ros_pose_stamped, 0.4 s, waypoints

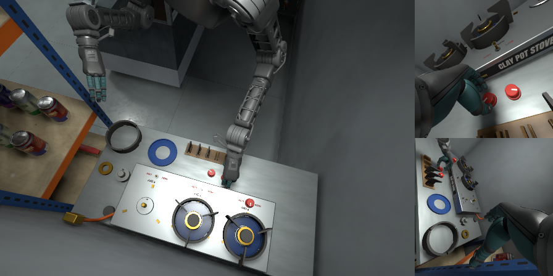R 435 -47 293, 41 2 -91, 30 94 15, 96, tips 15 -12 123, 21 106 124, 4 106 125, -13 107 122. L 265 479 38, 1 0 -100, -76 -64 -1, 39, tips 15 -20 124, 24 -73 125, 6 -73 125, -10 -40 66. Base. Camera 500 552 917, -31 -27 -91, -72 70 4
right_pose: {position: {x: 0.4350, y: -0.0466, z: 0.2934}, orientation: {x: 0.164, y: 0.964, z: 0.044, w: 0.203}}
right_gripper: {position: 0.0960}
right_thumb: {thumb_x: 0.0149, thumb_y: -0.0120, thumb_z: 0.1231}
right_index: {index_x: 0.0211, index_y: 0.1056, index_z: 0.1242}
right_middle: {middle_x: 0.0039, middle_y: 0.1063, middle_z: 0.1253}
right_ring: {ring_x: -0.0125, ring_y: 0.1067, ring_z: 0.1216}
left_pose: {position: {x: 0.2653, y: 0.4795, z: 0.0381}, orientation: {x: -0.907, y: 0.421, z: -0.002, w: 0.003}}
left_gripper: {position: 0.0387}
left_thumb: {thumb_x: 0.0153, thumb_y: -0.0198, thumb_z: 0.1239}
left_index: {index_x: 0.0235, index_y: -0.0734, index_z: 0.1251}
left_middle: {middle_x: 0.0059, middle_y: -0.0735, middle_z: 0.1248}
left_ring: {ring_x: -0.0099, ring_y: -0.0398, ring_z: 0.0662}
base: {forward: 0.0000, left: 0.0000, turn_left: 0.000}

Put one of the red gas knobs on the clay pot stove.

right_pose: {position: {x: 0.4349, y: -0.0464, z: 0.2934}, orientation: {x: 0.164, y: 0.964, z: 0.044, w: 0.203}}
left_pose: {position: {x: 0.2660, y: 0.4789, z: 0.0190}, orientation: {x: -0.907, y: 0.421, z: -0.001, w: -0.002}}
left_gripper: {position: 0.0293}
left_thumb: {thumb_x: 0.0153, thumb_y: -0.0237, thumb_z: 0.1239}
left_index: {index_x: 0.0235, index_y: -0.0675, index_z: 0.1251}
left_middle: {middle_x: 0.0058, middle_y: -0.0676, middle_z: 0.1248}
left_ring: {ring_x: -0.0099, ring_y: -0.0398, ring_z: 0.0663}
